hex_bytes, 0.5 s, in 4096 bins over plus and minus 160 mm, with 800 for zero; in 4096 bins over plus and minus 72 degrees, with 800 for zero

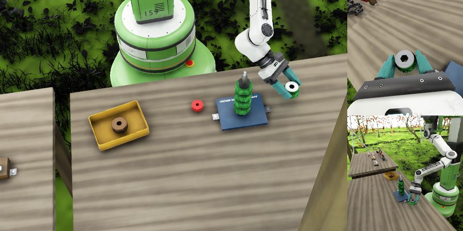R 315 1460 1076, 65 57 -50, -61 0 -79, 55. Base. Camera 1522, -5 83 56, 100 6 0

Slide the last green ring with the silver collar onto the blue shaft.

BBD8824F77EC7FD80C7FB800800800
